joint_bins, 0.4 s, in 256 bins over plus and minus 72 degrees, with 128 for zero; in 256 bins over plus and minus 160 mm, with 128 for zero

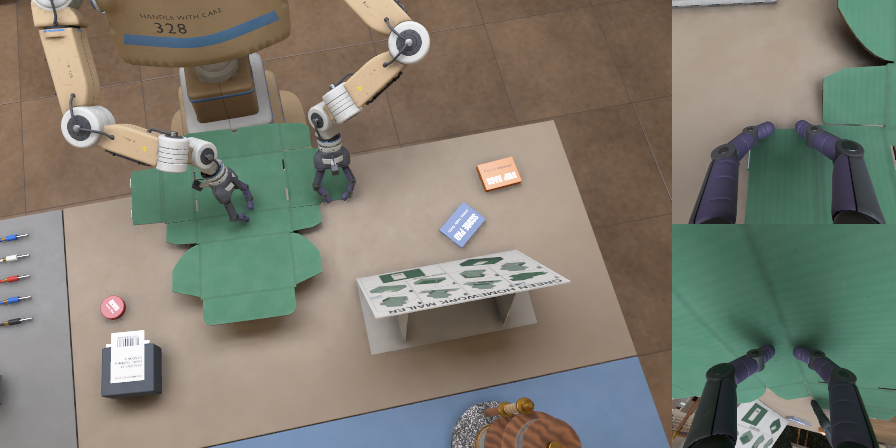R joints 60 6 -76 78 -58 -41 -22, 447 19 22, 35 32 -88, -90 39 -22, 20, tips 0 -19 146, 0 18 147. L joints 75 42 -110 110 -40 -53 -131, 448 255 16, 59 0 -81, 0 -100 0, 23, tips 0 21 146, 0 -19 147. Torso joints 482. Base. Camera 1040 119 1545, -32 7 -94, 20 98 1

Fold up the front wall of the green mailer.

128 128 128 128 128 128 128 51 128 128 128 128 128 128 125 126 131 132 117 121 142 109 128 131 128 128 120 128 128 128 128 128
